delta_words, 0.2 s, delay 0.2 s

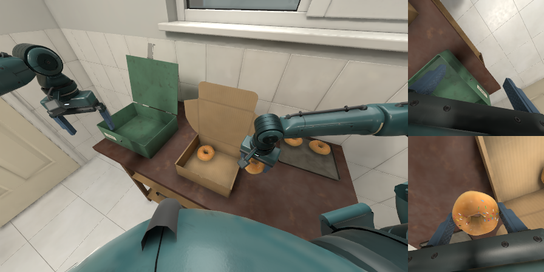R 189 435 290, 13 98 16, -81 1 59, 77. L -379 306 344, 0 100 0, -97 0 -22, 110. Base. Head -13 45. Camera 554, 0 71 71, 100 0 0

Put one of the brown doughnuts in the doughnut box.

R left 81 down 6 away 53 ccw 7 tipleft 1 close 1 L tipaway 0 B500500500
